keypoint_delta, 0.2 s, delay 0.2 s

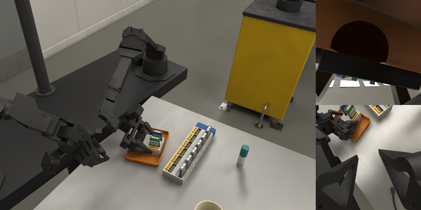R -139 646 566, 48 82 31, 55 -1 -83, 42. L 6 774 729, 85 47 -24, 25 4 97, 65. Camera 1644, 2 63 78, 100 -3 0

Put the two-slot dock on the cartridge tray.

R500500500500500500500500500 L500502500502498504498500496
